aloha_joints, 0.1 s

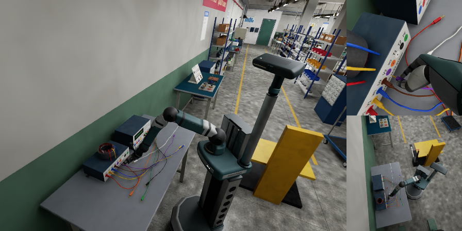R joints 27 63 94 -10 119, 647 -274 60, 85 16 -51, -31 -63 -71, 1, tips 16 36 124, 16 59 125, 7 45 63. Torso joints 747. Base. Camera 698 741 1108, -33 -79 -51, -94 34 8
[0.472, 1.101, 1.632, -0.174, 2.069, 0.01, 0.016, 0.036, 0.124, 0.016, 0.059, 0.125, 0.007, 0.045, 0.063, 0.747, 0.000, 0.000, 0.000]

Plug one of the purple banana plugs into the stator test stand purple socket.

[0.473, 1.124, 1.596, -0.155, 2.095, 0.00, 0.018, 0.041, 0.122, 0.017, 0.052, 0.123, 0.007, 0.045, 0.064, 0.747, 0.000, 0.000, -0.001]
